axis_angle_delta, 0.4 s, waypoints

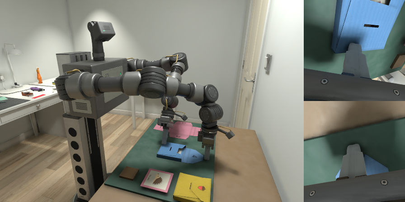R 661 -133 22, 0 0 -100, 1 -100 0, 0. L 455 -104 42, 0 -49 -87, 1 -87 49, 0. Base. Camera 673 -869 521, -33 89 -32, 94 34 -1

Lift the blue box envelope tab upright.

right position: -0.6 0.0 -0.1; rotation: -0.45 -0.72 -0.54 0.1
left position: 0.1 0.1 -0.6; rotation: 0.97 0.24 0.04 0.5; gripper: 0.0
base: 0.0 0.0 0.0
